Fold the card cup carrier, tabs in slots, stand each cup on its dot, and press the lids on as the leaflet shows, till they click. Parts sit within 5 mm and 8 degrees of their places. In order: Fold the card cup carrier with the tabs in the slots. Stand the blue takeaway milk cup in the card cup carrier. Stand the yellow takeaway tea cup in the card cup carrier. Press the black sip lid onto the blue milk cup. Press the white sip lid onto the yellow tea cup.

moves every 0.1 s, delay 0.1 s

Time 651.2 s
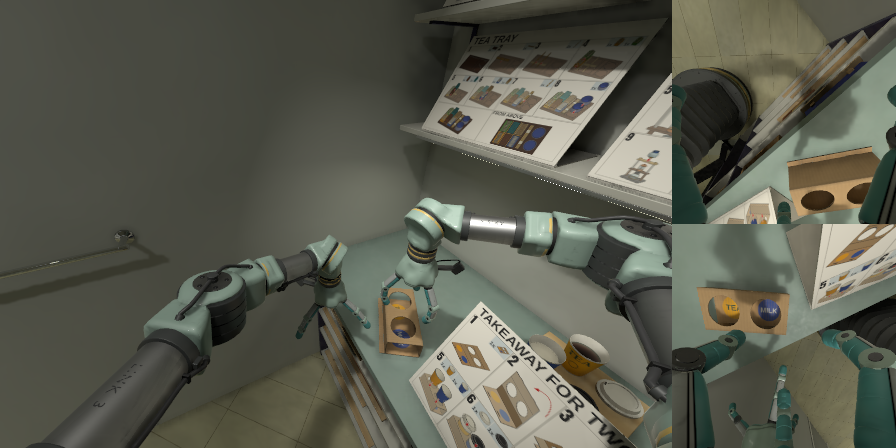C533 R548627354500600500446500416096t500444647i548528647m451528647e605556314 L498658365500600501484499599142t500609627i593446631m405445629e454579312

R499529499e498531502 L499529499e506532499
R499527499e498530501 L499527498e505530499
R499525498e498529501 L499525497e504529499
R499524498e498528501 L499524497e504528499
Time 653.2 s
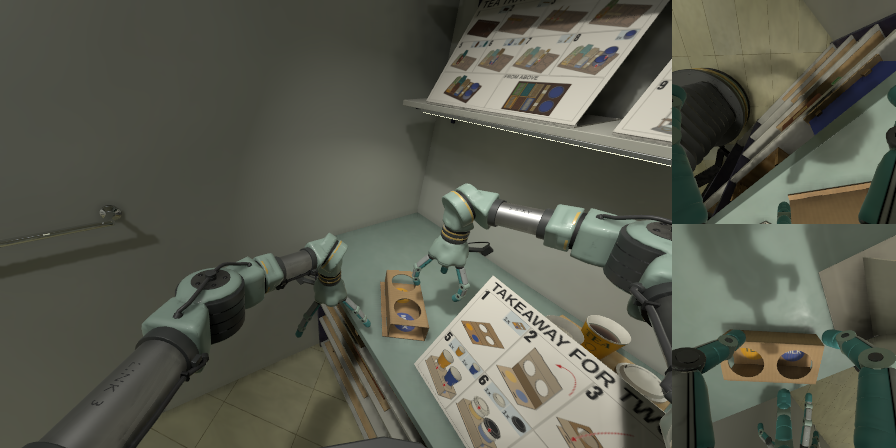C533 R575626370499600500444500417096t500444647i548528647m451528647e610556310 L498656365500600501484499599142t500609627i593446631m405445629e454579312

R568501486
R566501476
R564501469500501500500
R562501466501502500500
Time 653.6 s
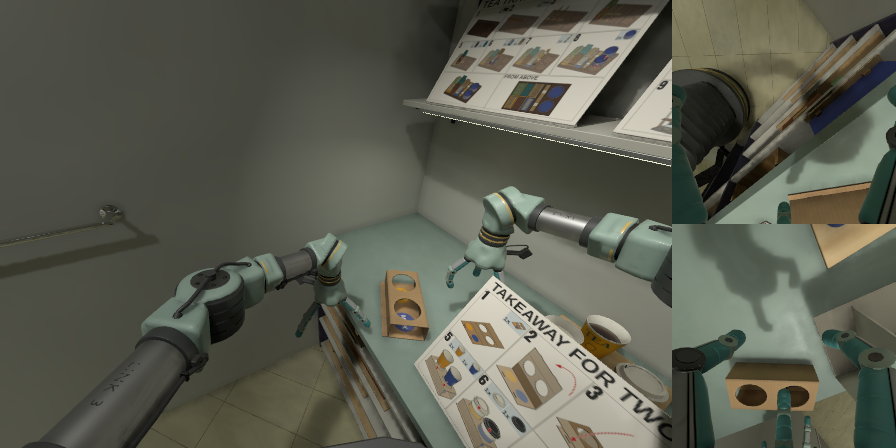C533 R597627366500600500443500418096t500444647i548528647m451528647e619556302 L498656365500600501484499599142t500609627i593446631m405445629e453579312

R561501465
R561501465
R561502465500501499500
R562502465
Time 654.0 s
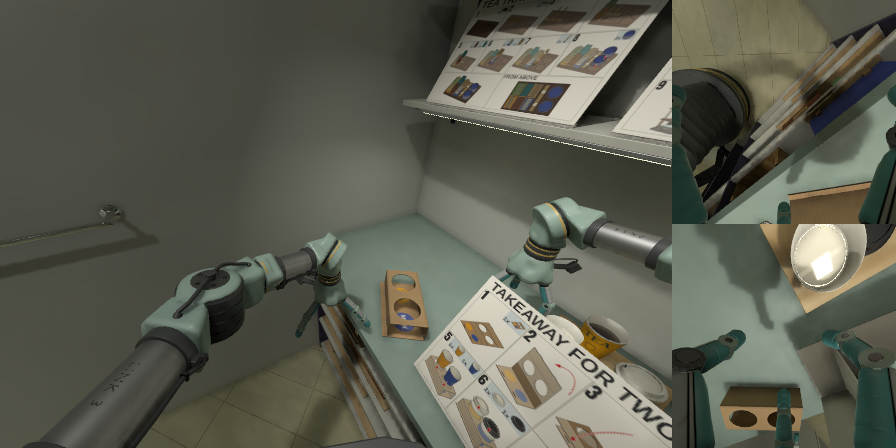C533 R617628356500600501442500419096t500444647i548528647m451528647e631557288 L497656366500600501484499599142t500609627i593446631m405445629e453579312

R562502465499502500500
R559501467
R542500475
hold
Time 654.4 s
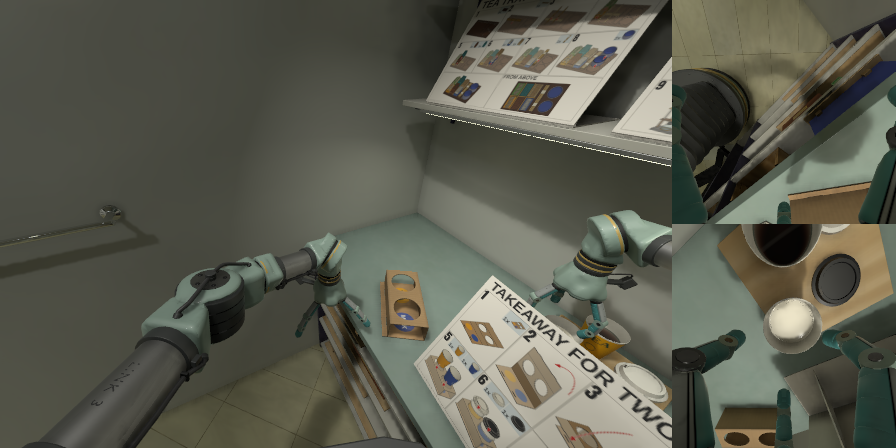C533 R635629346500600500441500420096t500444647i548528647m451528647e638558276 L497656366500600501484499599142t500609627i593446631m405445629e453580312

R507499494500500499500
hold
hold
hold
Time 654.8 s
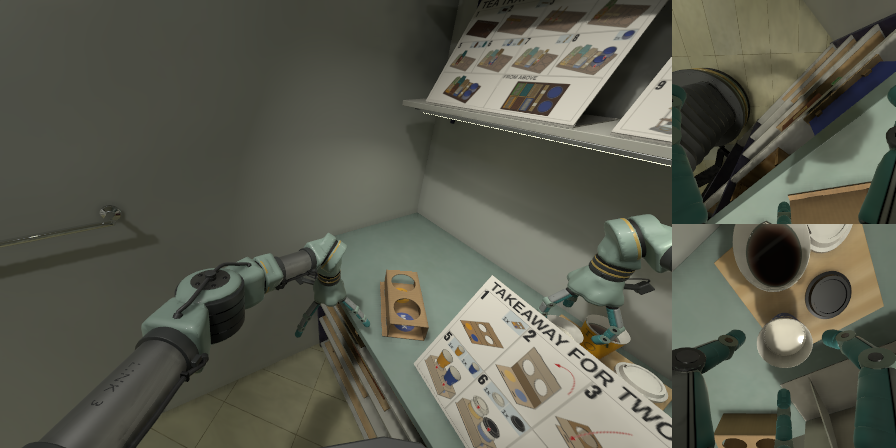C533 R641629343500600500440500420096t500444647i548528647m451528647e639559273 L497656366500600501484499599142t500609627i593446631m405445629e453580312

R500507498
R501515497
R501522498
R500523499
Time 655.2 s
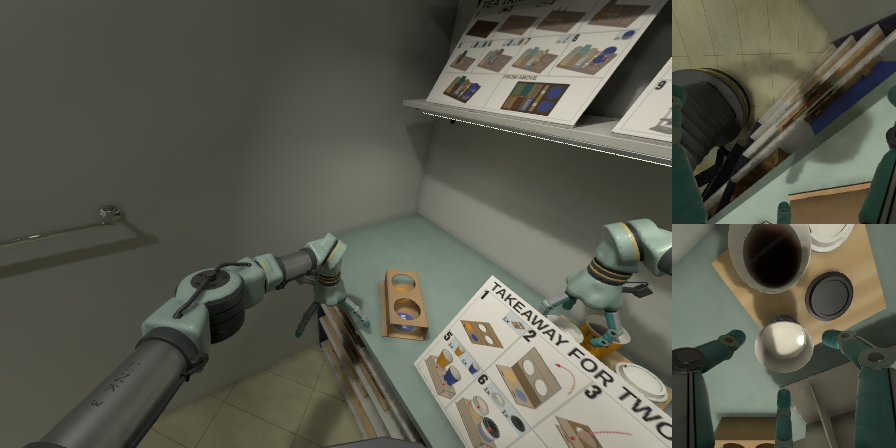C533 R642633343500600500440500420096t500444647i548528647m451528647e639559273 L497656366500600501484499599142t500609627i593446631m405445629e453580312

R499522499
R499521499
R499514498
hold
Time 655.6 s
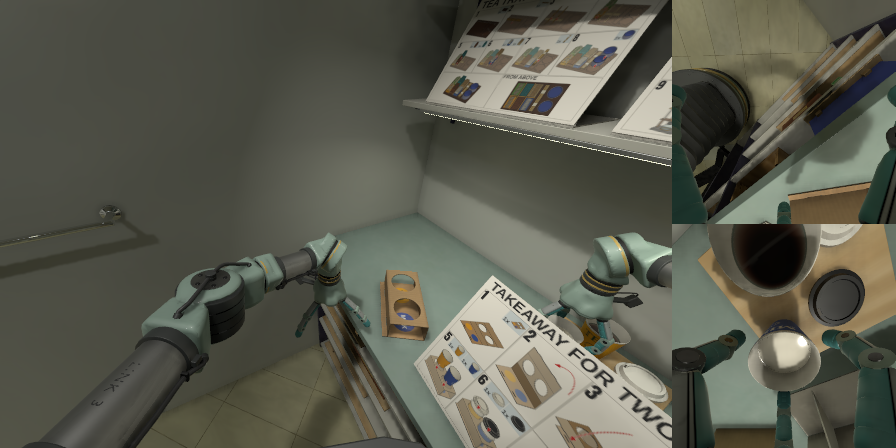C533 R642641343500600500440500420096t500444647i548528647m451528647e638561274 L497656366500600501484499599142t500609627i593446631m405445629e453580312

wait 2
R499498499
hold
Rt500506500i496498500m504498500
hold
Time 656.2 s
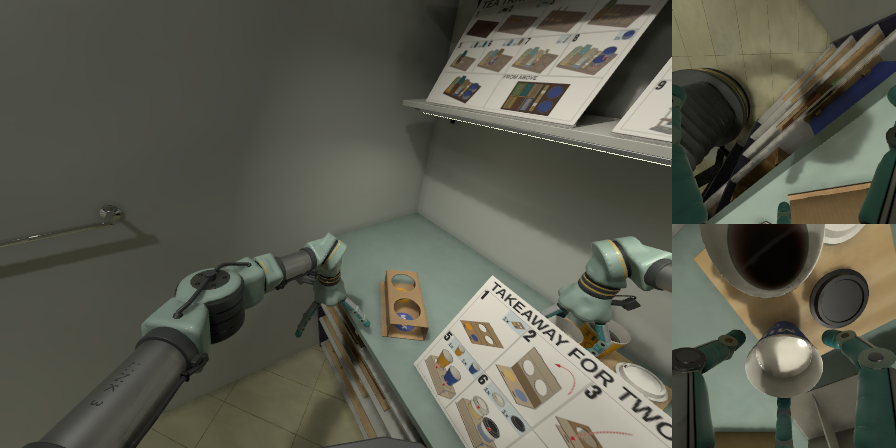C533 R642642343500600500440500420096t500444647i548528647m451528647e638562274 L497656366500600501484499599142t500609627i593446631m405445629e453580312

Ri496498500
Rt500504500i496498500m504498500
Rt500504500i496498500m504498500
Rt500504500i496498500m504498500
Rt500505500i496497500m504498500
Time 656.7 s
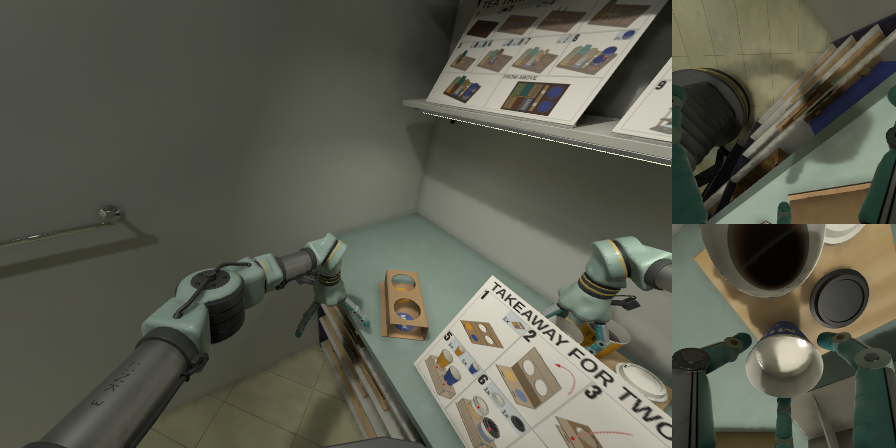C533 R642642343500600500440500420083t500451647i543525647m456525647e638562274 L497656366500600501484499599142t500609627i593446631m405445629e453580312

Rt500505500i496497500m504497500
Rt500505500i496497500m504497500
Rt500505500i495498500m504497500
Rt500501500i499500500m501499500
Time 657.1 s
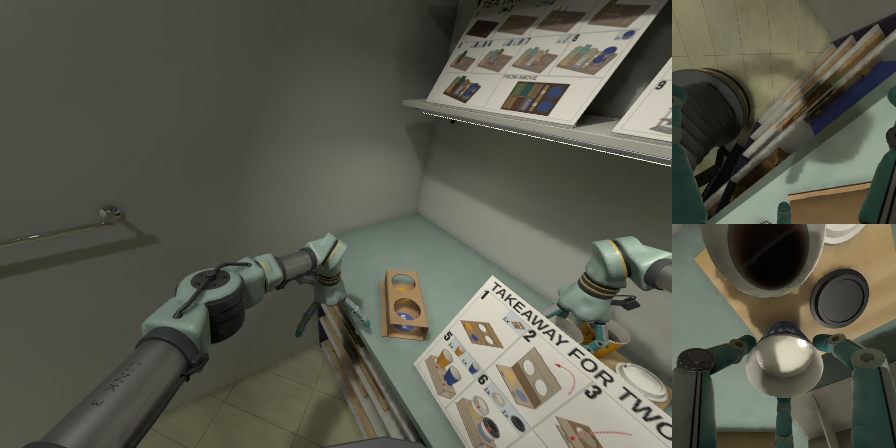C533 R642642343500600500440500420072t500457647i538522647m461523647e638562274 L497656366500600501484499599142t500609627i593446631m405445629e453580312

Rt500504499i495497499m506497499
Rt500507499i490494498m510494498
Rt500510498i488493497m513493497
R499490499t500509498
R498474499
R489463504
R474461512m511493498
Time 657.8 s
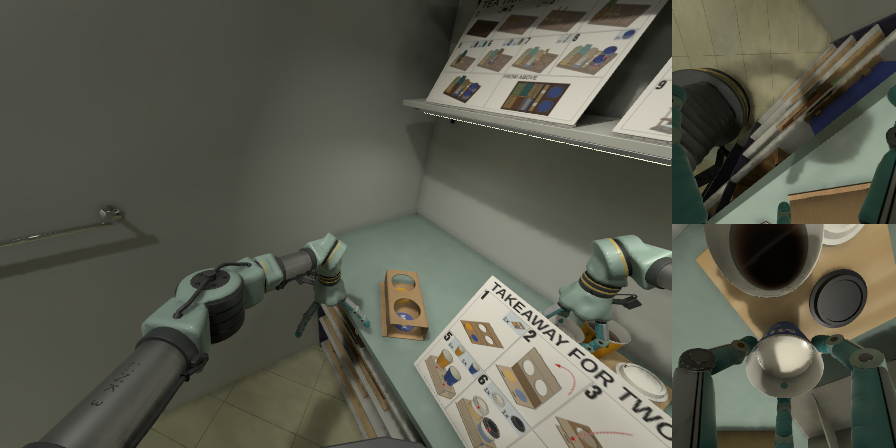C533 R642640343500600500440500420070t500458646i537521647m462522647e638561274 L497656365500600501484499599142t500609627i593446631m405445629e453580312

R457468522e488488525 Le506502499
R445477530
R439483534
R437487535
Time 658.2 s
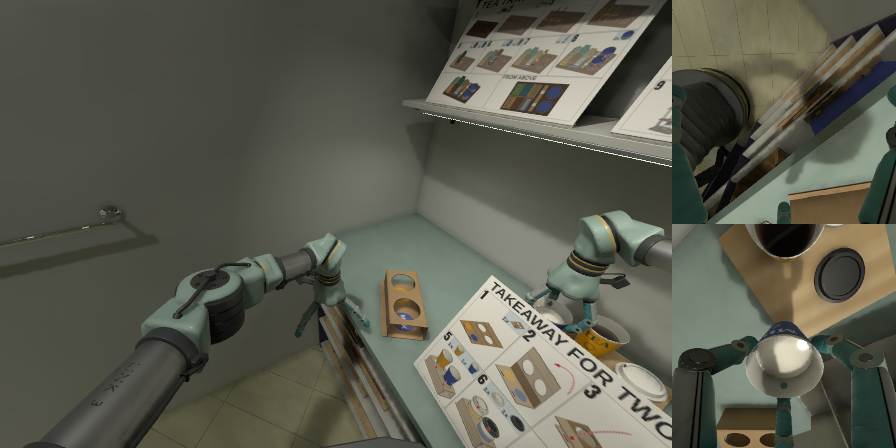C533 R631629349500600500440500420070t500458646i537521646m462522647e636558279 L497656366500600501484499599142t500609627i593446631m405445629e453580312

R436488534
R436488533
R436488532
R435489530
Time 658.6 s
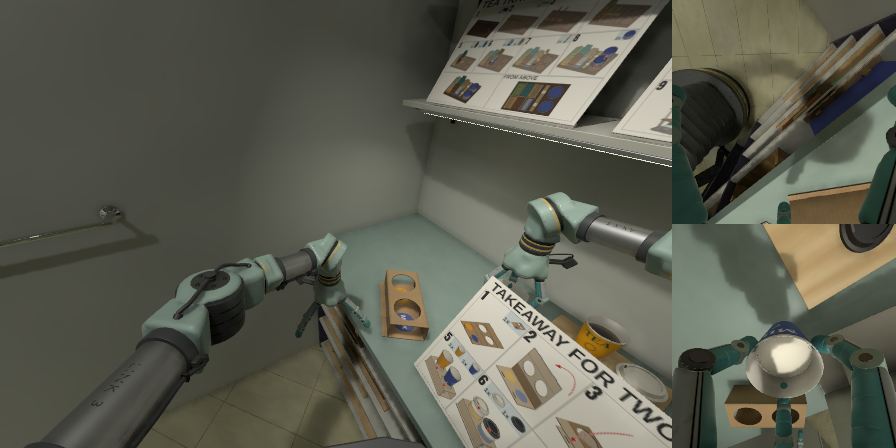C533 R613626359500600500440500420070t500458646i537521646m462522647e628556292 L497656365500600500484500599142t500609627i593446631m405445629e453580312

R433490524
R431492515
R431495505501500500500
R433498496
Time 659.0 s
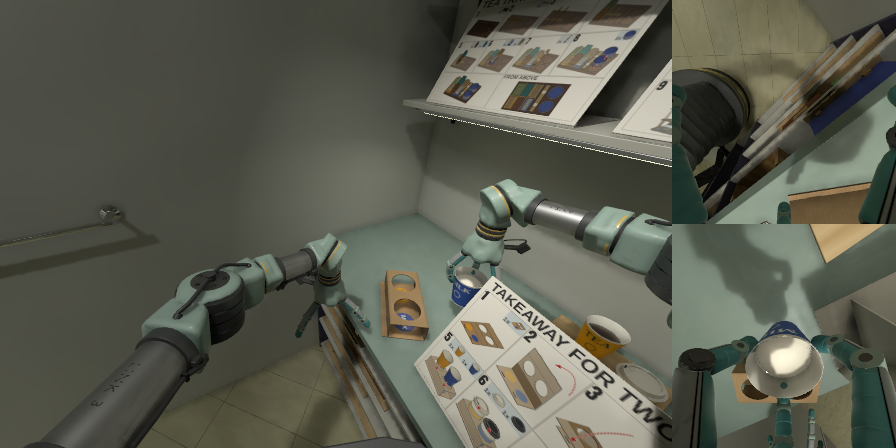C533 R592624369500600500440500420070t500458646i537521646m462522647e617555304 L498656365500600501484499599142t500609627i593446631m405445629e453580312

R437500491
R441501488
R444501488
R445502488e474502518
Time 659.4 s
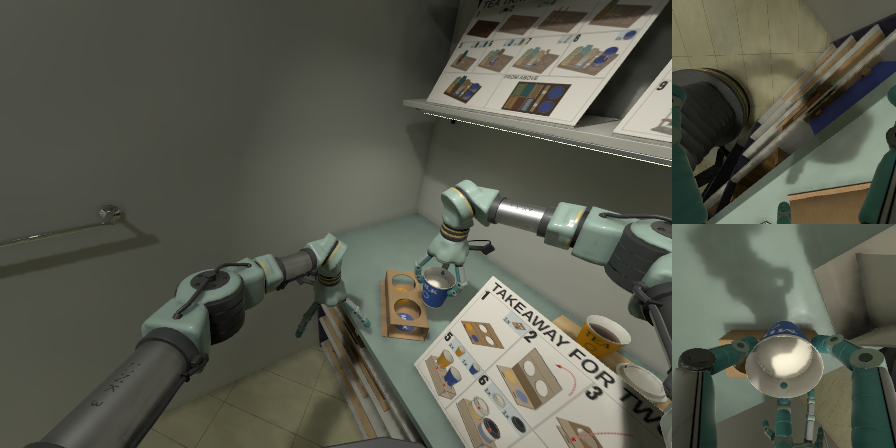C533 R569624368501600500440501420070t500458646i537521646m462522647e610556310 L498656365500600501484499599142t500609627i593446631m405445629e454580312

R455502490e476502516
R471500493e483501511
Re492501505
hold
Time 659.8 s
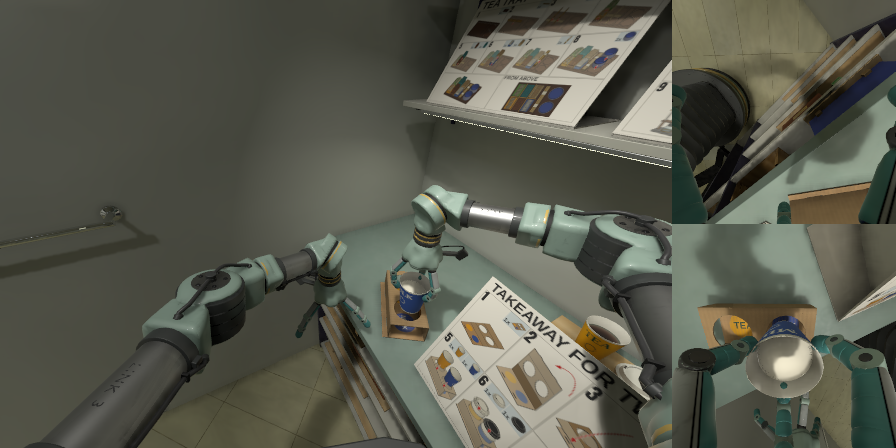C533 R554625365501600500440501420070t500458646i537521646m462522647e603556315 L498657365500600501484499599142t500609627i593446631m405445629e454580312

hold
hold
R499509499
R498519500499500500500
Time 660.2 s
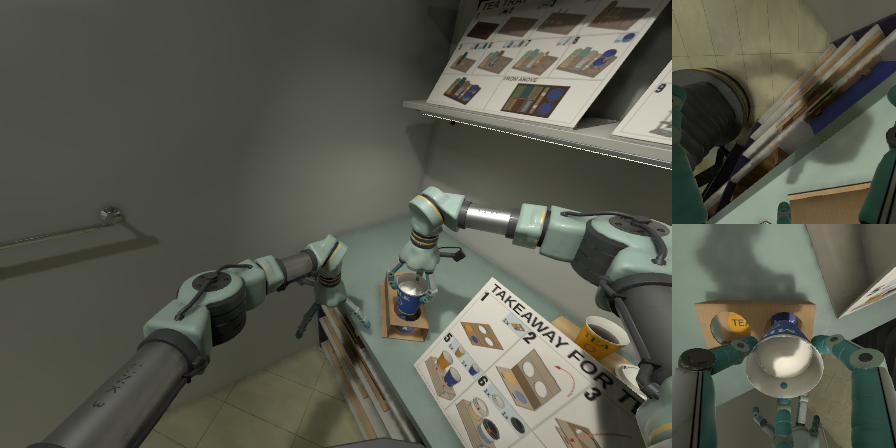C533 R553626365500600500440500420070t500458646i537521646m462522647e603557315 L498657365500600501484499599142t500609627i593446631m405445629e454580312

R499529500
R499533500
R499532499
R499529499
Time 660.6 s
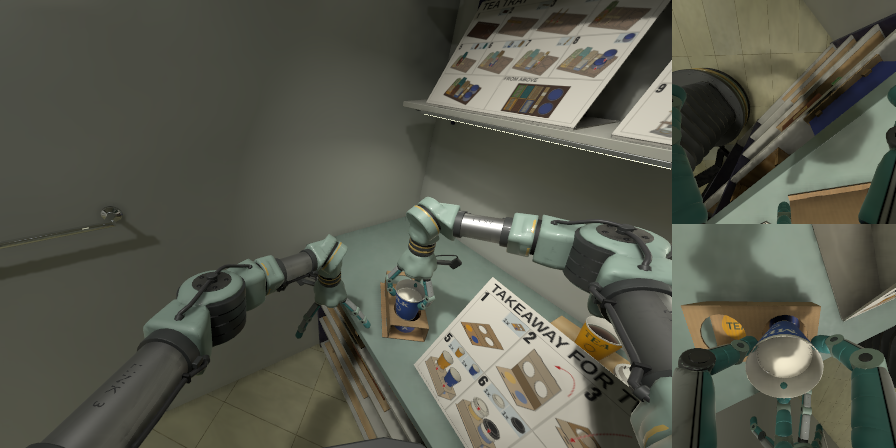C533 R553634365500600499440499420070t500458646i537521646m462522647e602562316 L498657365500600501484499599142t500609627i593446631m405445629e454580312

R499523498m512494498
R500518498
hold
R499504498
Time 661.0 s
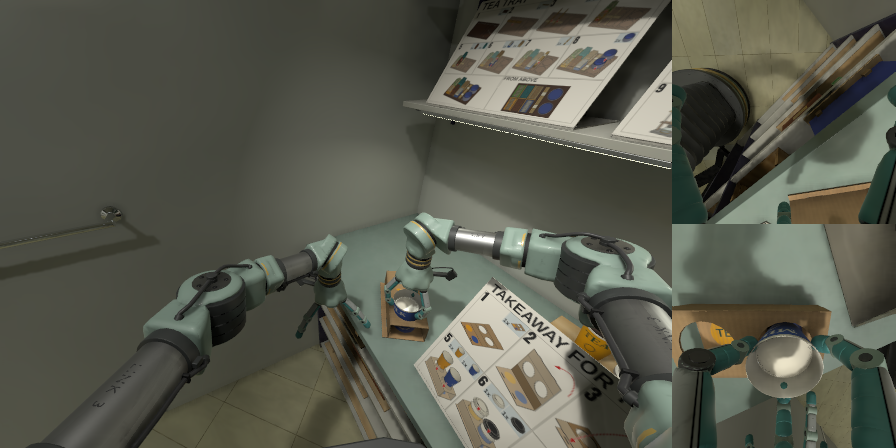C533 R553643365500600499440500420070t500458646i537521646m462522647e600567316 L498657365500600501484499599142t500609627i593446631m405445629e454580312

hold
hold
R499500499t500504499i494496499m506497499
Rt500501500i499500500m500500501
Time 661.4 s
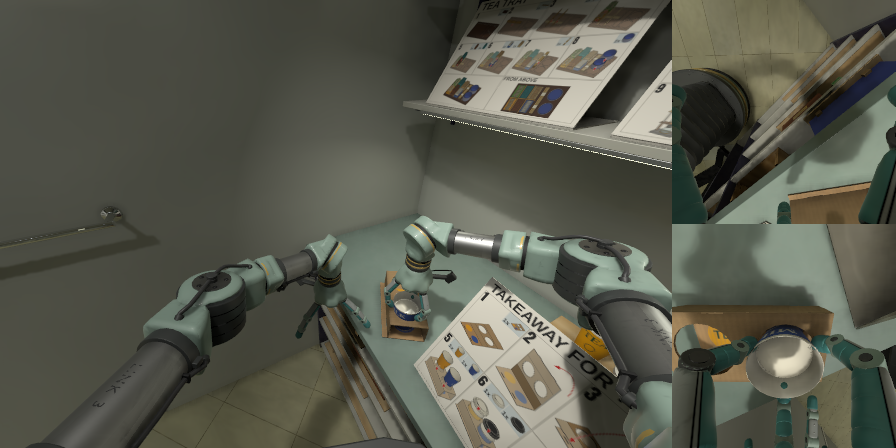C533 R553645365500600500440500420070t500458646i537521646m462522647e600568316 L498657365500600501484499599142t500609627i593446631m405445629e454580312

Rt500499500i501501500m499501500
Rt500497500i502501500m497501500
Rt500496500i503502500m497502500
Rt500491500i507504500m493504500
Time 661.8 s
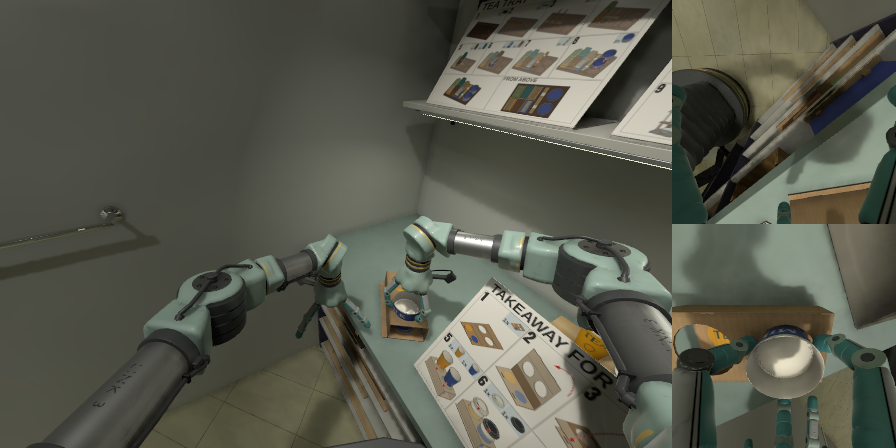C533 R553645365500600500440500420074t500457646i539522646m460523647e600568316 L498657365500600501484499599142t500609627i593446631m405445629e454580312

Rt500488500i509506500m491505500
Rm493504500
hold
hold
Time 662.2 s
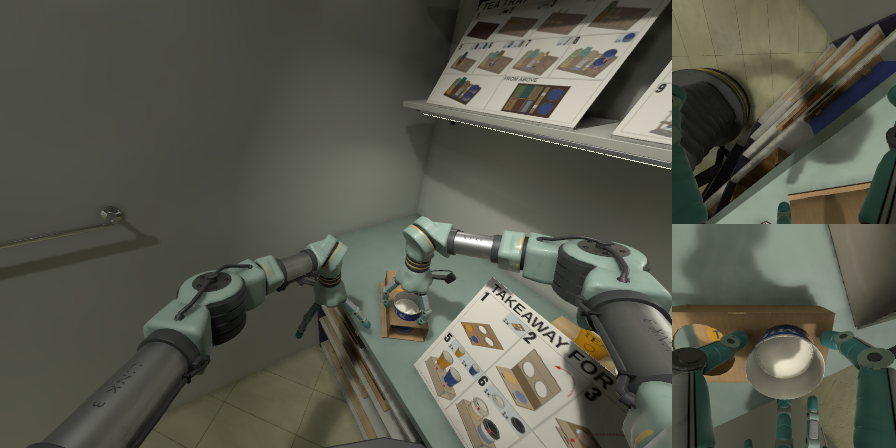C533 R553645365500600499440500420094t500445646i547527647m452528647e600568316 L498657365500600501484499599142t500609627i593446631m405445629e454580312

R500489499
R499472499
R502457499
R508449498
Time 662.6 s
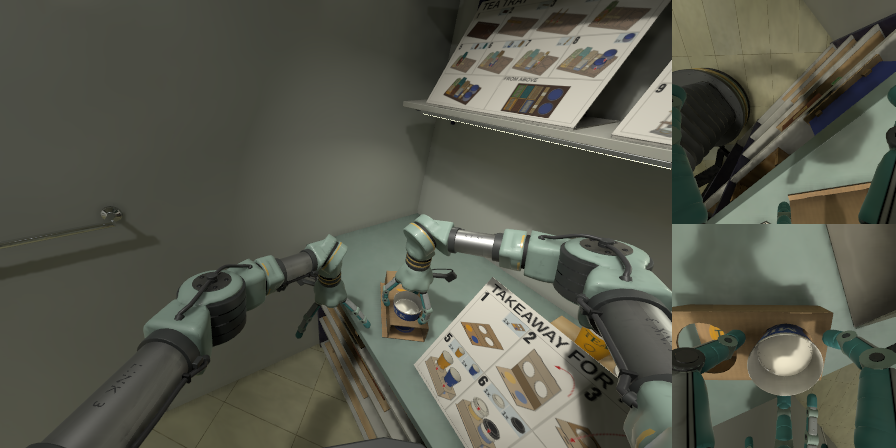C533 R553642365500600500440500420097t500444646i549528646m451528647e601566316 L498657365500600501484499599142t500609627i593446631m405445629e454580311

R523456498500501500500
R541470498500502500500
R558485498500503500500
R566494498500503500500
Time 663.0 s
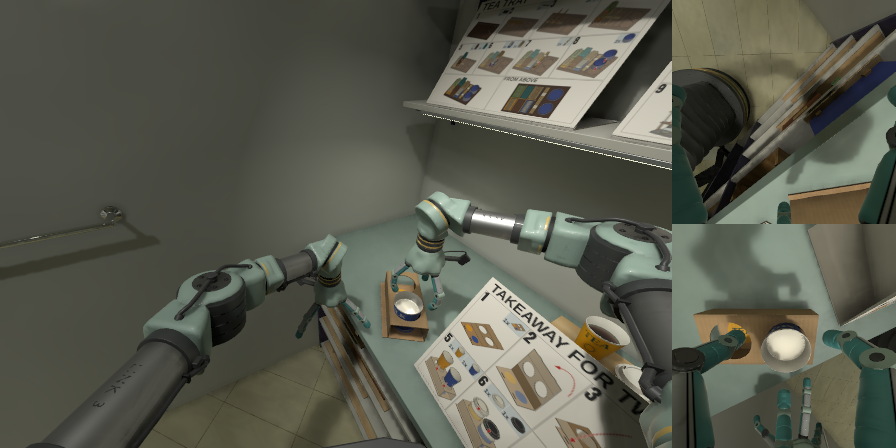C533 R559628365500600500440500420097t500444646i549528646m451528647e606558313 L498657365500600501484499599142t500609627i593446631m405445629e454580312

R570497497500503500500
R570498496500503500500
R570498494500503500500
R569499492500503499500
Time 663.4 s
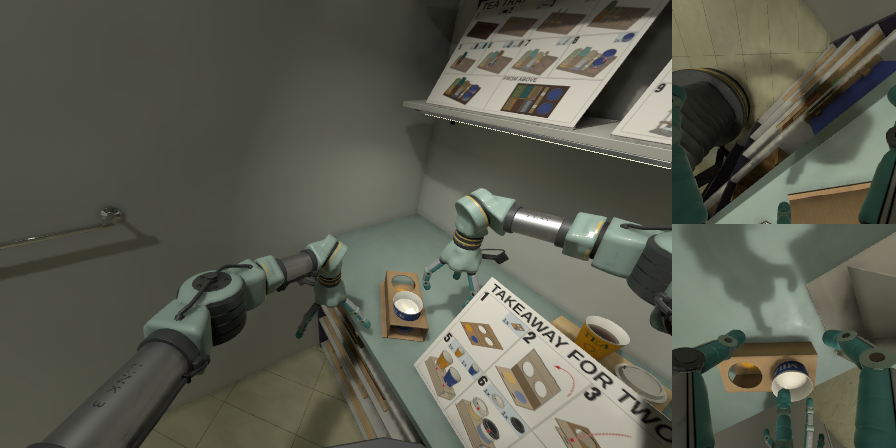C533 R581627365499600500437499422097t500444646i549528646m451528647e617558304 L498657365500600501484499599142t500609627i593446631m405445629e454580312

R569500490500503499500
R569500487500503499500
R569501484500503500500
R568501481500503500500
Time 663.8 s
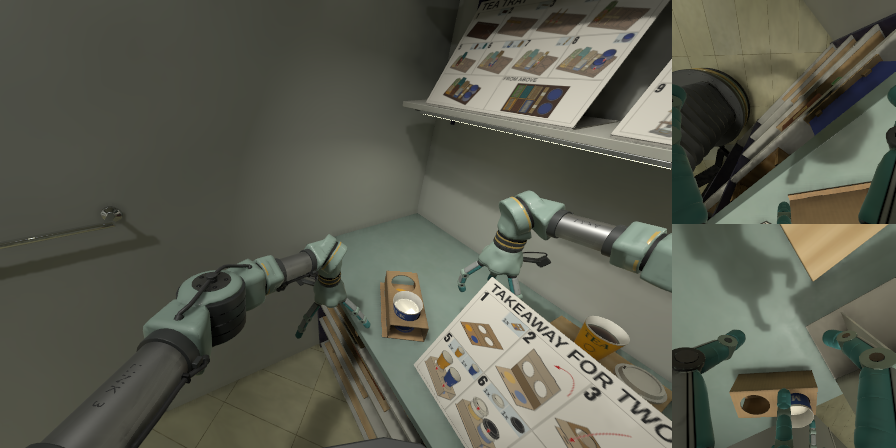C533 R604628362500600499434499425097t500444646i549528646m451528647e625558296 L498657365500600501484499599142t500609627i593446631m405445629e454580312

R567501478500503500500
R567501477501503499500
R567501477501503499500
R567501477500503499500
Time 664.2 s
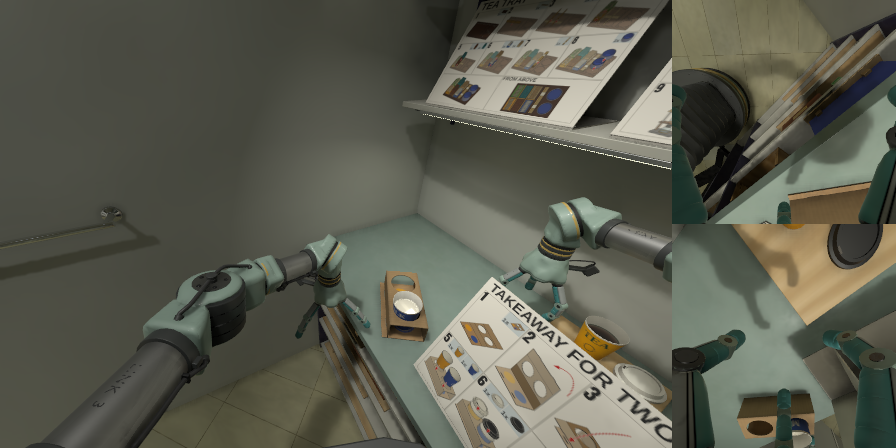C533 R626629356499600500432499427097t500444646i549528646m451528647e632559286 L497657365500600501484499599142t500609627i593446631m405445629e454580312

R566501477500503500500
R566502477500503500500
R566502477500503499500
R566502476500503499500
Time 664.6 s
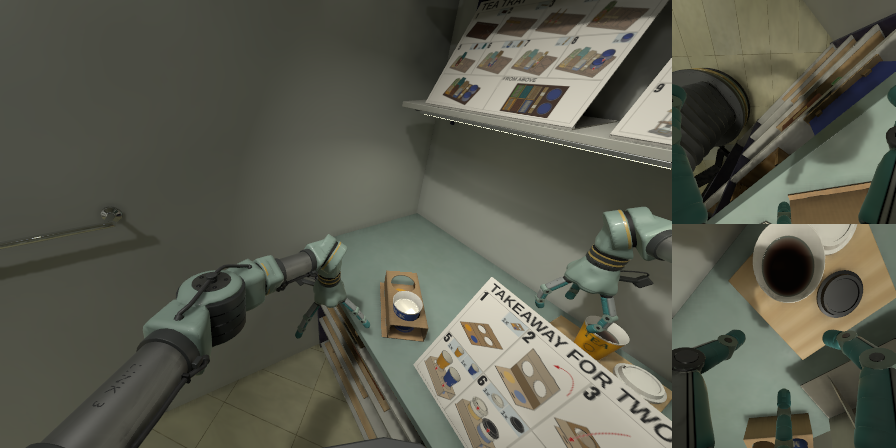C533 R649630350499600500429499429097t500444646i549528646m451528647e635560280 L497657366500600501484499599142t500609627i593446631m405445629e454580312

R555500480
R534499486
hold
hold
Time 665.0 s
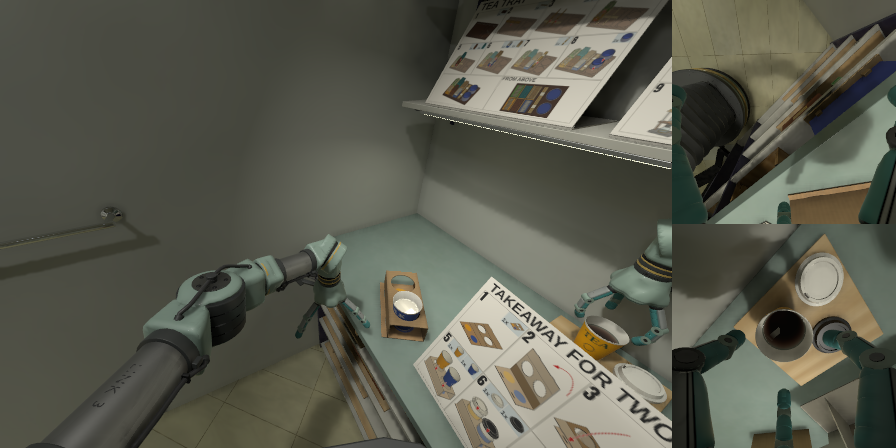C533 R666631344499600500428499431097t500443646i549528646m451528647e635561281 L497657366500600501484499599142t500609627i593446631m405445629e453581312

hold
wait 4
R498497498
hold
hold
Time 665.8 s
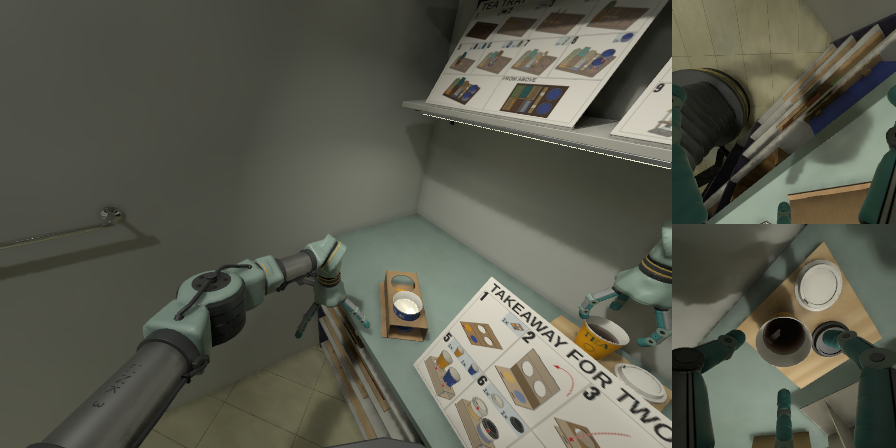C533 R669631343500600500428500431097t500443646i549528646m451528647e635561281 L497657366500600501484499599142t500609627i593446631m405445629e453581312

R498498498
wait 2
R500507498
R501515498501501500500
R501522498
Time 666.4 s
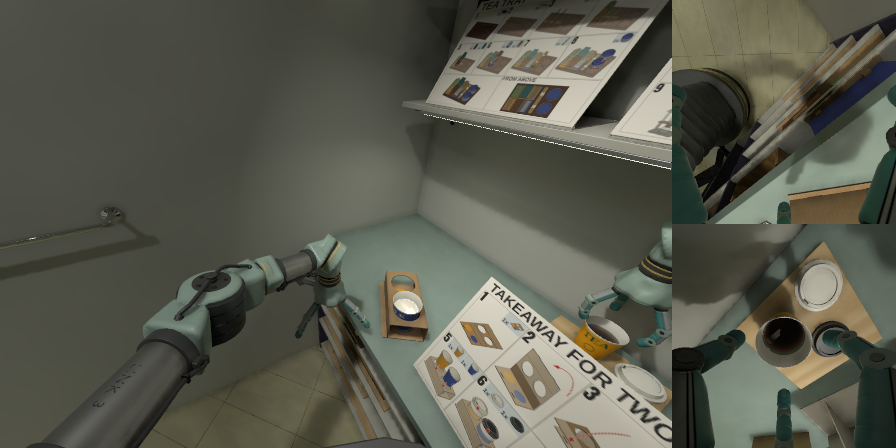C533 R669632343500600500428500431097t500443646i549528646m451528647e635561281 L497657366500600501484499599142t500609627i593446631m405445629e454580312

R500523498
R499522498
R498520498
R498514498
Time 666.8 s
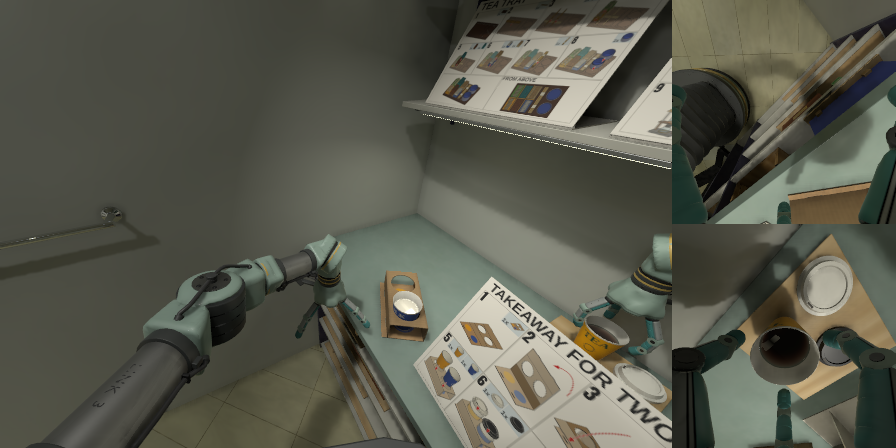C533 R669640343500600500427500432097t500443646i549528646m451528647e634565283 L497657366500600501484499599142t500609627i593446631m405445629e453580312

hold
hold
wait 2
Rt500506500i496497500m504498499
hold
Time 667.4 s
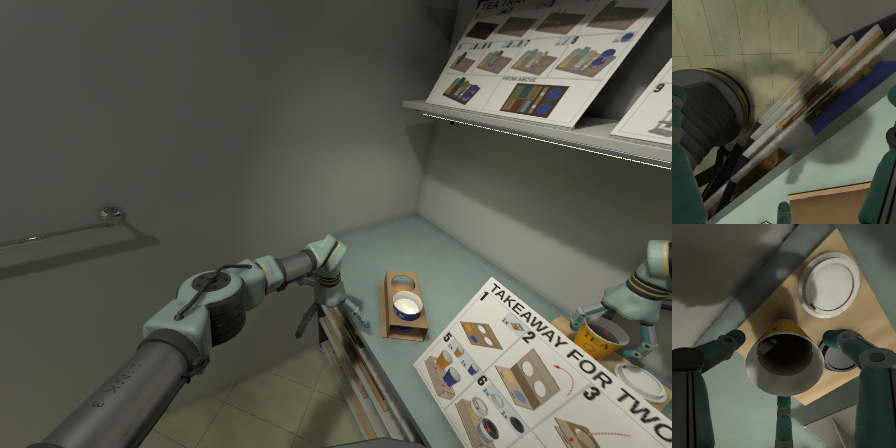C533 R669643343500600500427500432097t500443646i549528646m451528647e633567284 L497657366500600501484499599142t500609627i593446631m405445629e453580312

Rt500506500i496497500m504498500
Rt500505500i495497500m505497500
Rt500504500
Rt500504500i495498500m504497500
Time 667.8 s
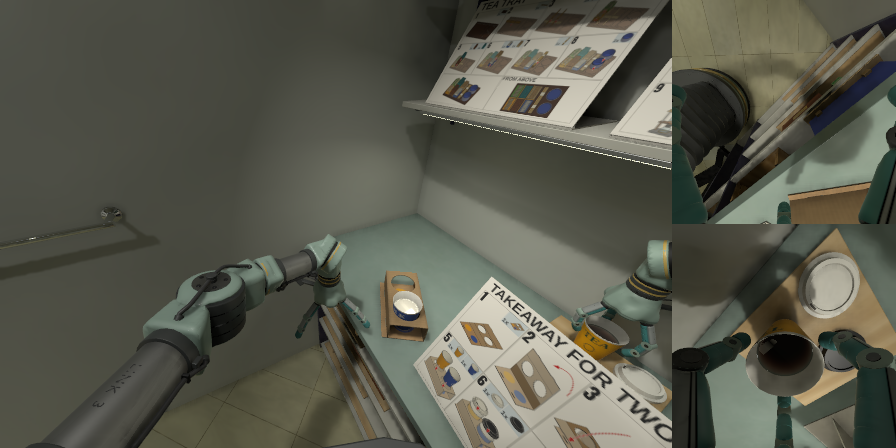C533 R669643343500600500427500432085t500451646i544525646m456526646e633567284 L497657366500600501484499599142t500609627i593446631m405445629e453580312

Rt500505500i496498500m504497500
Rt500505500i496498500m504497500
Rt500505500i496497500m504498500
Rt500499500i500499500m504498500
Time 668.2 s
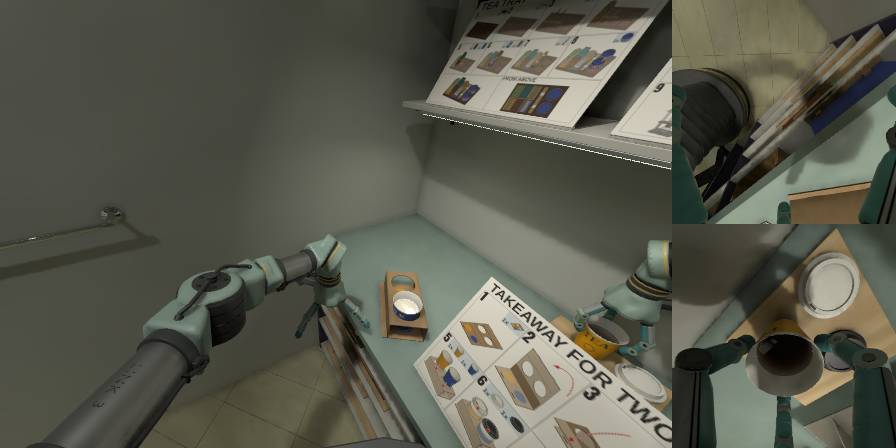C533 R669643343500600500427500432074t500456646i540523647m460522646e633567284 L497657366500600501484499599142t500609627i593446631m405445629e453580312

Rt500499500m504498500
Rt500503500i496498500
Rt500508499i491495499m507496499
Rt500511498i486493497m511494497
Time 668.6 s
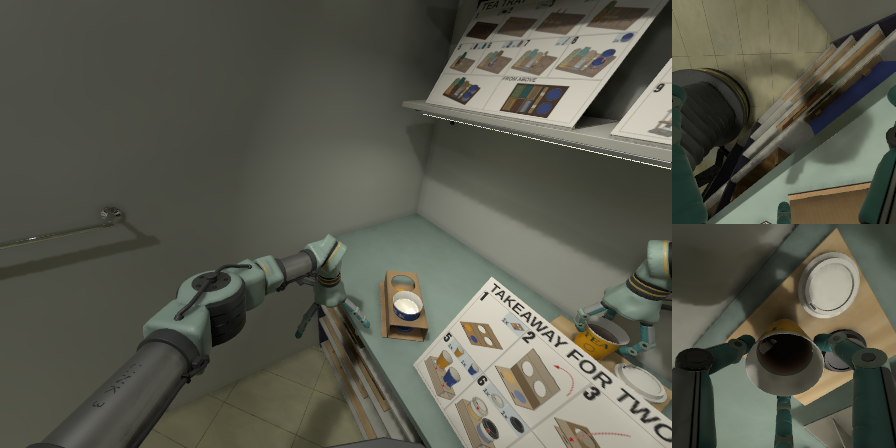C533 R669643343500600500427500432073t500456647i540522647m463521647e633567284 L497657366500600501484499599142t500609627i593446631m405445629e454581312

R498490498m512494497
R497476499i488493498
R489465502
R475462508500499500500
